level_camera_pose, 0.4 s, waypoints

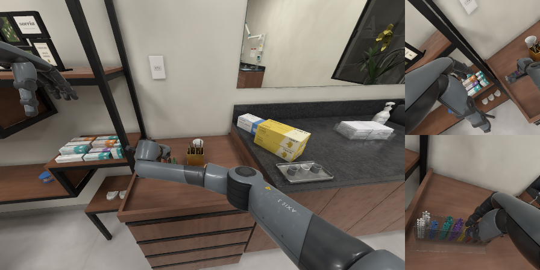R -219 478 527, -18 97 17, 31 -11 94, 0, tips 17 39 124, 24 54 126, 6 44 75, -13 40 67. L -382 109 338, 0 100 0, 11 0 -99, 96, tips 17 13 122, 29 -106 123, 6 -107 125, -18 -107 121. Camera 1360, 0 53 85, 100 0 0
R445619382482597517531489594000t500500500i500500500m500500500r500500500 L405527335500600500511500401096t500500500i500500500m500500500r500500500

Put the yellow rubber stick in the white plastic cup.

R445617382t501510496i499490495m500500495r500500495
